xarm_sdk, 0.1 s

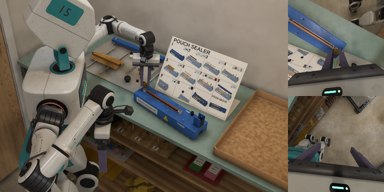R 261 -340 265, 0 0 -100, 0 -100 0, 128. L 411 275 111, 0 0 -100, -100 4 0, 21. Base. Camera 362 -1222 1250, 2 77 -63, 100 0 3
right.set_servo_cartesian([260.6, -339.7, 265.2, 180.0, 0.0, 0.0])
right.set_gripper_position(850)
left.set_servo_cartesian([410.7, 275.1, 111.4, 179.9, -0.2, -92.5])
left.set_gripper_position(139)
base.move(0.0, 0.0, 0.0)

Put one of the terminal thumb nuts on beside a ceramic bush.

right.set_servo_cartesian([260.5, -339.9, 265.0, 180.0, 0.0, 0.0])
left.set_servo_cartesian([410.8, 275.3, 105.9, 180.0, -0.3, -92.6])
left.set_gripper_position(99)
